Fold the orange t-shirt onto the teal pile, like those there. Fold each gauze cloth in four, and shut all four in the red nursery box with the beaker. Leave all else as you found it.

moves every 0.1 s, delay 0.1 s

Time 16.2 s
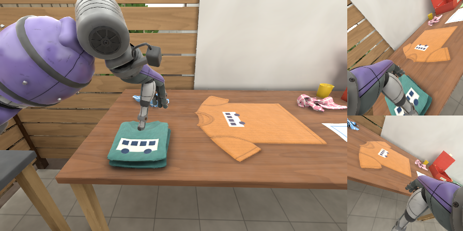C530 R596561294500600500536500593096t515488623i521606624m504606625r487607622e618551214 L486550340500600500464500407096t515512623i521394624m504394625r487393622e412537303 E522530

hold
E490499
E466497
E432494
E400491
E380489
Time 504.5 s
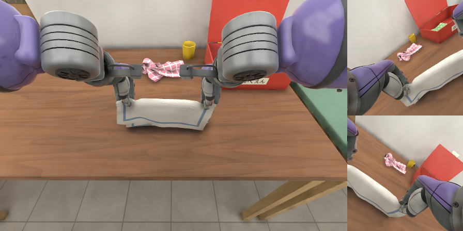C549 R521575329500600500501500600000t515533625i521547624m504548625r487547621e593513285 L469576329500600500499500400000t515460623i521445625m504445625r487449622e398515277 E500549

R501487492500498500500 L500487489500498500500e499490496
R500490490 L500490488
R500494490 L500493488
R500496489 L500496487
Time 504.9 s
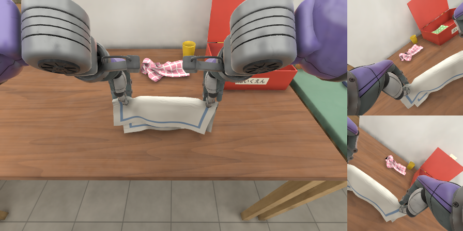C549 R521570325500600501498499600000t515533625i521547624m504548625r487547621e595509283 L469570324500600500502500400000t515460623i521445625m504445625r487449622e398511276 E500549

R500497487 L500497486
R500497485 L500497485
R500497485 L500498484
R500498487 L500499487
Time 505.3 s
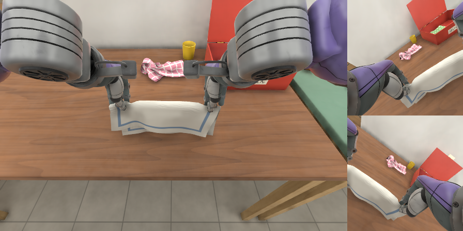C549 R521568320500600501498499600000t515533625i521547624m504548625r487547621e596508282 L469568319500600500502500400000t515460623i521445625m504445625r487449622e396510274 E500549

R500500490499500499500 L500499491
hold
L500500498
hold
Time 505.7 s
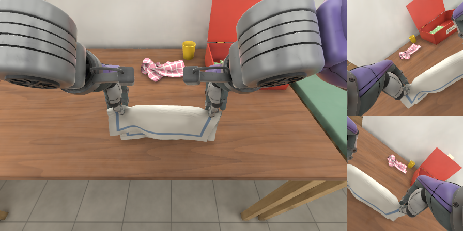C549 R521568316500600500498500600000t515533625i521547624m504548625r487547621e596507282 L469568315500600500502500400000t515460623i521445625m504445625r487449622e396510273 E500549

hold
hold
hold
hold
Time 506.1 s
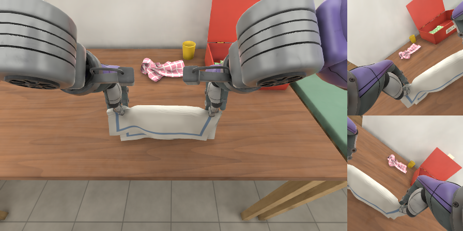C549 R521568316501600500498500600000t515533625i521547624m504548625r487547621e596507282 L469568315500600500502500400000t515460623i521445625m504445625r487449622e396510273 E500549

hold
hold
hold
hold
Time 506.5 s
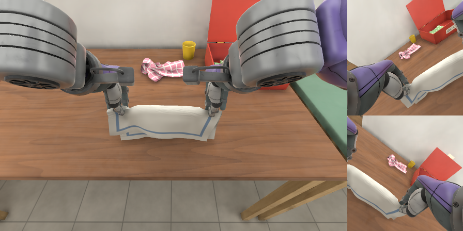C549 R521568316501600500498500600000t515533625i521547624m504548625r487547621e596507282 L469568315500600500502500400000t515460623i521445625m504445625r487449622e396510273 E500549

hold
hold
hold
R500500500499500500500 L500500500498500500500
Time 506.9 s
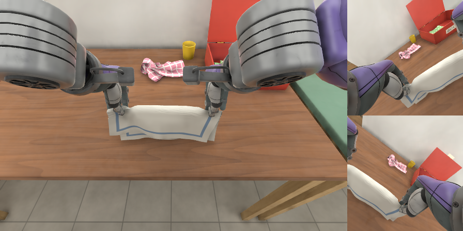C549 R521568316501600500498500600000t515533625i521547624m504548625r487547621e596507282 L469568315500600500502500400000t515460623i521445625m504445625r487449622e396510273 E500549

R500501500497500500500 L500501501496500500500
R500503502495500500500 L500503502495500500500
R500506503494500500500 L500506503494500500500
R500508505494500501500 L500508506495500500500
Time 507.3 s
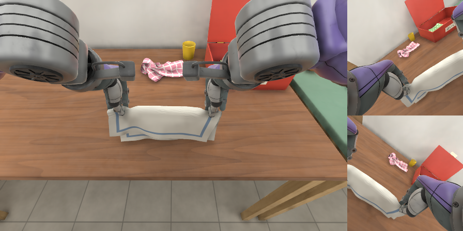C549 R521569316501600495498505600000t515533625i521547624m504548625r487547621e596508282 L469569315500600495502495400000t515460623i521445625m504445625r487449622e396510274 E500549

R501510508495500500500 L500510508496500500500e504501504
R501512510496500500500 L500512510496500500500
R500513511497500500500 L500513511496500500500
R500512511497500500500e496503504 L499512511496500500500
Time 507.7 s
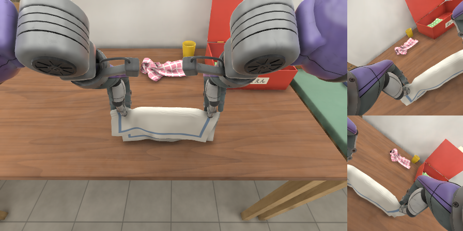C549 R521573319500599488498512599000t515533625i521547624m504548625r487547621e595510283 L469573318500599488502488401000t515460623i521445625m504445625r487449622e398511275 E500549

R500511510496500500500 L500511510497500500500
R500510509496500500500 L500510510497500500500
R500511509496500500500 L500511510496500500500
R500511510496500500500 L500511510496500500500
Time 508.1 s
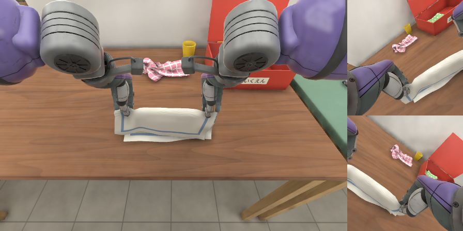C549 R521577323501599483498517599000t515533625i521547624m504548625r487547621e593511285 L469577322500599483502483401000t515460623i521445625m504445625r487449622e399513278 E500549

R500510511496500500500 L500510510496500500500
R500510510496500500500 L499510510496500500500
R500510510496500500500 L499510510496500500500
R500510510496500500500 L500510510495499500500
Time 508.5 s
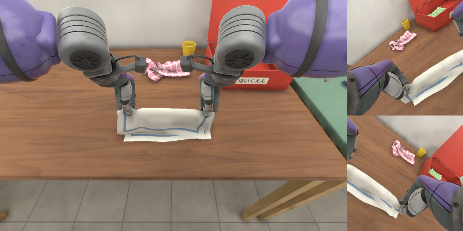C549 R521582327501597476498524597000t515533625i521547624m504548625r487547621e591514287 L469582326500597476502476403000t515460623i521445625m504445625r487449622e402515280 E500549

R500510510496500500500 L500510510495500500500
R500510510496500500500 L500509510496500499500
R500510511495500500500 L500510511496500499500e506502505
R500510511495500500500 L500510511496500500500
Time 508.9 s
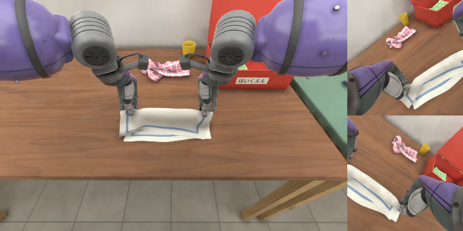C549 R521586331501595470498530595000t515533625i521547624m504548625r487547621e589516289 L469586330501595470502470405000t515460623i521445625m504445625r487449622e404518283 E500549

R500509511496500500500 L500510511496500500500
R500510510496500500500 L500510510496500500500
R499510510496500500500 L500509510496500500500
R500509510496500500500 L500509510496500500500
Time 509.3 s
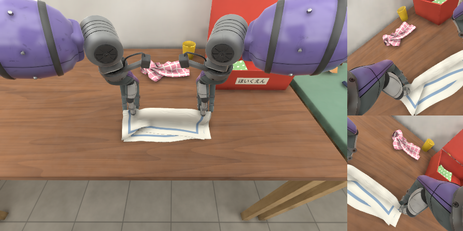C549 R521590335501593464498536593000t515533625i521547624m504548625r487547621e585519292 L469590334501593464502464407000t515460623i521445625m504445625r487449622e408519286 E500549

R500509510496500500500 L499510510496500500500
R500509509496500500500 L500510509496500500500
R500510509496500500500 L500509509496500500500
R500510509497500500500 L500509509496500500500
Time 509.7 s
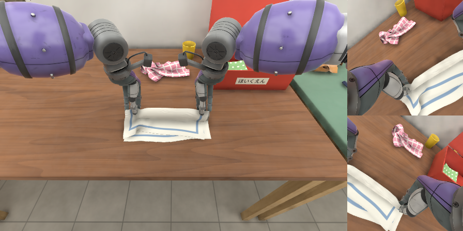C549 R521594339501591458498542591000t515533625i521547624m504548625r487547621e582522294 L469594338501591458502458409000t515460623i521445625m504445625r487449622e411522288 E500549

R500509509497500500500 L500508509497500500500
R500507509 L500508509
R500507509499500500500 L500507509499500500500
R500506509499500500500 L500506509
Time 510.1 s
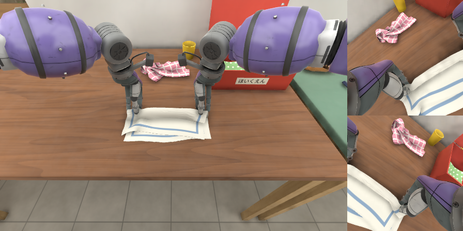C549 R521598343501589455498545589000t515533625i521547624m504548625r487547621e578525296 L469598342501589455502455411000t515460623i521445625m504445625r487449622e415525291 E500549

R500506508 L500506508499500500500
R500505506 L500505506
R500503504500500500500 L499503504
R500501502 L500501502
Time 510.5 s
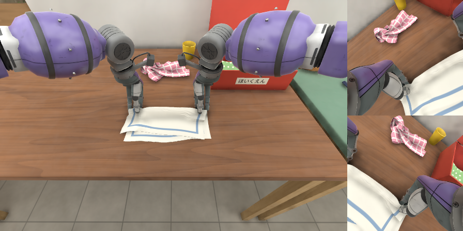C549 R520600345501589453498547588000t515533625i521547624m504548625r487547621e575527297 L469600344501588453502453412000t515460623i521445625m504445625r487449622e417527292 E500549

R500500501 L500501501
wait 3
Rm500497499 Lt501490497
Rt501509497i500501500m500504500r500506501 L500499500t501497499i500500499m500497500r500494500
R500499501501500500500t501496499i500516502m500517501r499515501 L500499501501500500500t500510501i500489501m500488501r500488500
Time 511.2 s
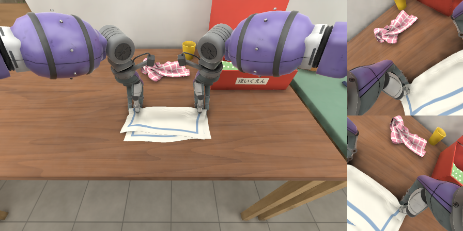C549 R520600346501589454498547589000t515533625i521547624m504548625r487547621e575528297 L469600345501589454502454411000t515460623i521445625m504445625r487449622e418527292 E500549

Rt500488500i500525502m500521501r499524501 L500499501t500520501i500482500m500483500r500478500
R500499501502500500500t500485500i500524500m500521500r500518500 L500499501502500500500t500521501i500483500m500485500
R500499501502500500500i500516499m500513500r501510499 L500499501502500500500m500490500r500488499
R500499502503500500500t500495500r501507499 L500499502502500500500t500505500i500496500r500495499
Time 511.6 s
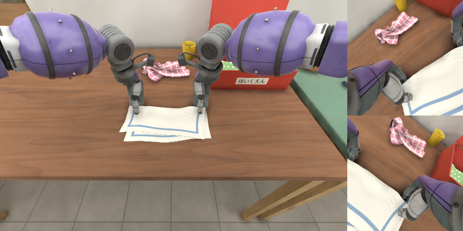C549 R520600347501590455498545589033t515522624i521570626m504570625r487570622e575527297 L469600346501590456502456410035t515478624i521428625m504428625r487428622e418527292 E500549

R500499502 L500499502502500500500
R501499502503500500500 L500498502503500500500
R500499502503500500500r500501500 L500499502503500500500e498496499
R500499502503500500500e502496499 L500499502503500500500e499494499
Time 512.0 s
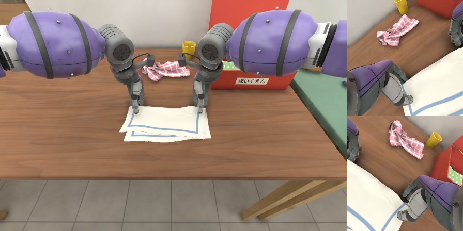C549 R521599348501591459498541591040t515519624i521574625m504574625r487575621e576527296 L469599346501591459501459409040t515481624i521425625m504425626r487425621e417527292 E500549

R500499502503500500500e501495499 L500499502504500500500e497498499
R500499504504500500500 L500499504505500500500e498498499
R500501504505500500500 L500501504504500500500e497500498
R500500506506500500500 L500500506505500500500
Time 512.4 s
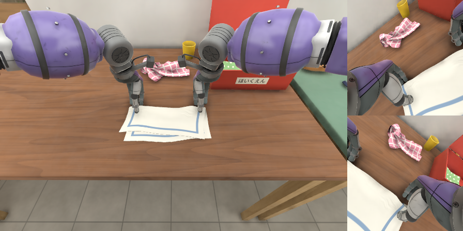C549 R521599349501593464498536593040t515519624i521574625m504574625r487575621e577525296 L469599348501593464502464407040t515481624i521425625m504425626r487425621e416525291 E500549

R500501506506500500500 L500501506506500500500
R500500507506500500500 L500501507507500500500
R500501508507500500500 L500501508507500500500
R500501509507500500500 L500501508507500500500
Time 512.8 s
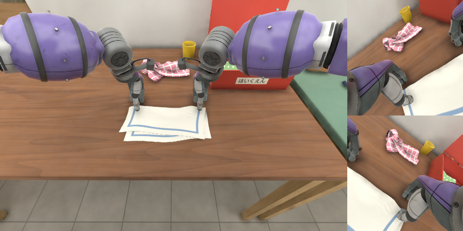C549 R520599351501596471498529596040t515519624i521574625m504574625r487575621e577525296 L469599351501596471502471404040t515481624i521425625m504425626r487425621e415525291 E500549

R500501508508500501500 L500500508507500500500
R500501508508500500500 L499500508508500500500
R500500508509500500500 L500500509509499500500
R500499508509500500500 L500500508509500500500
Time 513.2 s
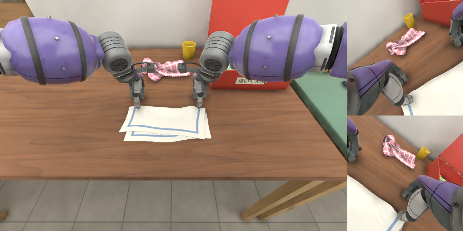C549 R520599355501598482498518598040t515519624i521574625m504574625r487575621e578525296 L468599354500598481502481402040t515481624i521425625m504425626r487425621e414526290 E500549

R500499507509500500500 L500499507509500500500
R500497506507500500500 L500497505507500500500e497497498
R499494503504500500500 L500494503505500500500
R500490502503500500500 L500490503503500500500
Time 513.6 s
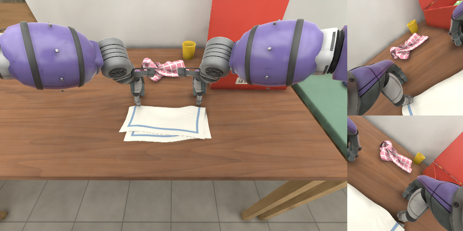C549 R520599359501600494498506600040t515519624i521574625m504574625r487575621e579526295 L468599358500600494502494400040t515481624i521425625m504425626r487425621e413526290 E500549

R500488502502500500500 L500488502
R500488501 L500488501501500500500
R500491500 L500491500
R500495500 L500495500
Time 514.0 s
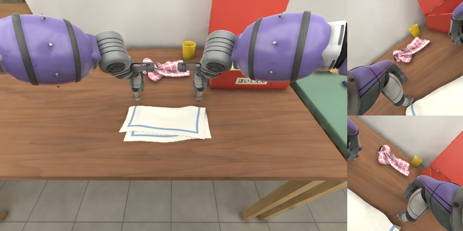C549 R520594360500600496498504600040t515519624i521574625m504574625r487575621e580524295 L468594359500600497502497400040t515481624i521425625m504425626r487425621e412524289 E500549

hold
hold
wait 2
R502498498 L499499498500503500500t500496500i500502500m500503500r500502500
R505495495501499500500 L499497496501506500500t500494500i500505500m500505500r500504500
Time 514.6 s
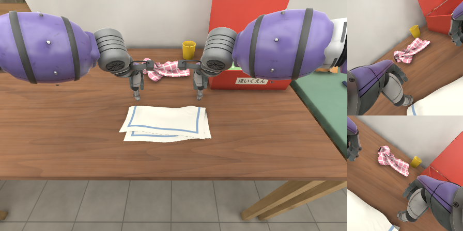C549 R520593360500600496498504600040t515519624i521574625m504574625r487575621e580523295 L468593359500600497502497400040t515481624i521425625m504425626r487425621e412523289 E500549

R509492492 L498495494501510500500t500494500m500505500r500504500
R512490489501498500500 L498493492501513500500t500495500i500505500m500505500r500504500
R513489489501498500500 L496493491501515500500t500499500i500501500m500501500r500504500
R513489489501498500500 L497494491501515499500t500495498i500503499m500502499e485494489
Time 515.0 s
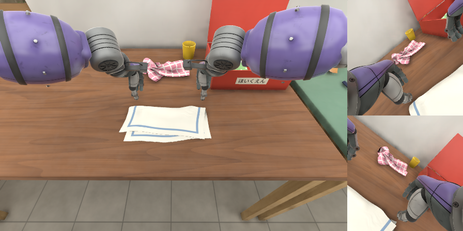C549 R524590357500600498496502600040t515519624i521574625m504574625r487575621e585521292 L468591357500600498489498401029t515475624i521431625m504431626r487429621e408523287 E500549

R512490488501498500500e518492488 L496495491501515499500t500499500i500501500m500501500
R512490488501498500500 L497495491501515500500t500495499i500503500m500502500
R512490489501498500500 L497495491501515500500t500492498i500505499m500503499
R512493489500498500500 L497498490500515500500t499502500i500501500m500501500
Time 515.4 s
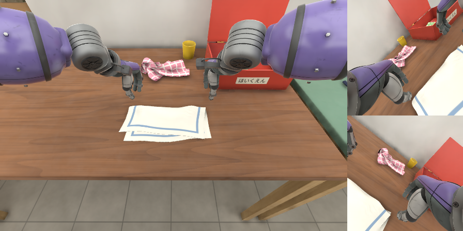C549 R529586352500600500493500600040t515519624i521574625m504574625r487575621e592518287 L466589353500600500468500405024t516472624i521433625m504433625r487432621e403520282 E500549

R512493489500498500500 L496499491500515500500
R511493489500498500500 L497500491500515500500
R511493488500498500500 L497501490500516500500
R512494488 L497501489500518500500
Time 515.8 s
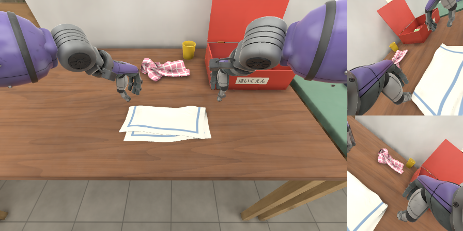C549 R533583348500600500491500600040t515519624i521574625m504574625r487575621e598517283 L465588349500600500450500413023t515472624i521434625m504434625r487432621e399521279 E500549

R513494487499498500500 L497502488500519500500
R512494487499498500500 L497502488500519500500
R512494487500498500500 L497503487500519500500
R512495487500498500500 L497504487500520500500
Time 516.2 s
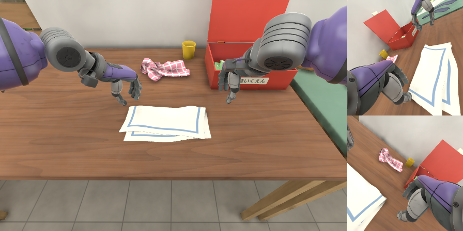C549 R538580343500600500488500599040t515519624i521574625m504574625r487575621e604516277 L464589345500600501430500429024t514473624i521434625m504434625r487432621e396523276 E500549

R512495487500498500500 L497504487500520500500e496506496
R512494487500498500500 L497504487499520500500
R512494488 L498505486499520500500
R511496488499498500500 L498506487500519500500
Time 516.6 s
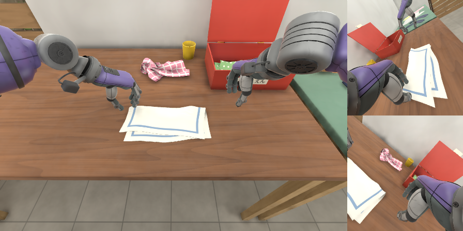C549 R544578337500600501485499599040t515519624i521574625m504574625r487575621e610517271 L463591339500600500411500454024t514473624i521434625m504434625r487432621e394526274 E500549

R511496488 L498505488500518500500
R510496488500498500500 L498505489500517500500
R510496489 L499506490500516500500
R509496490500499500500 L499507490500514500500
